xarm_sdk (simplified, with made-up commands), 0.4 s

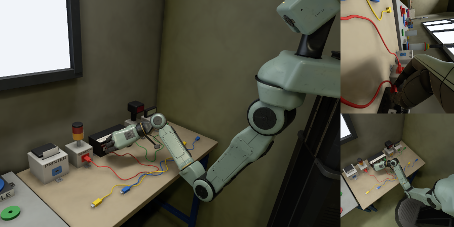R 674 -163 50, 69 -25 -67, 44 89 12, 5, tips 18 38 149, 21 70 150, 8 54 75, -14 52 67. Base. Camera 283 722 666, 14 -91 -40, -98 -19 10
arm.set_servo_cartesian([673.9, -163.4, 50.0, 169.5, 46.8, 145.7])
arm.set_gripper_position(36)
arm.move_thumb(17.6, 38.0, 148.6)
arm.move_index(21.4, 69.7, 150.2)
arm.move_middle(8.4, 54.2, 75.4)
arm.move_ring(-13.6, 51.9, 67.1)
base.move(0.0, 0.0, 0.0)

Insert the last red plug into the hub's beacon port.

arm.set_servo_cartesian([674.1, -162.7, 49.7, 170.7, 47.7, 145.1])
arm.set_gripper_position(0)
arm.move_thumb(19.6, 46.5, 146.3)
arm.move_index(22.4, 61.8, 148.2)
arm.move_ring(-13.5, 52.0, 67.0)
base.move(-0.1, 0.0, 0.0)
